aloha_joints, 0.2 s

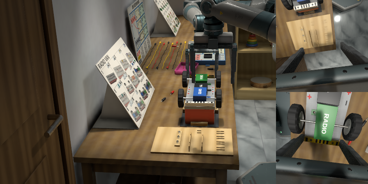R joints 91 30 -91 126 90 -89 -165, 460 -89 105, 0 0 -100, 99 -17 0, 121. L joints 118 69 -99 114 106 -102 125, 490 417 264, 0 0 -100, -98 19 0, 124. Torso joints 608. Base. Camera 717 1789 760, 3 -93 -36, -100 -1 -6
[2.060, 1.206, -1.721, 1.983, 1.852, -1.777, 2.176, 0.97, 1.589, 0.528, -1.587, 2.200, 1.573, -1.559, -2.872, 0.95, 0.608, 0.000, 0.000, 0.000]

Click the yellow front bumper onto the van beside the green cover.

[1.969, 1.145, -1.727, 1.960, 1.799, -1.696, 1.945, 0.72, 1.589, 0.529, -1.587, 2.198, 1.575, -1.559, -2.875, 1.00, 0.608, 0.000, 0.000, 0.000]
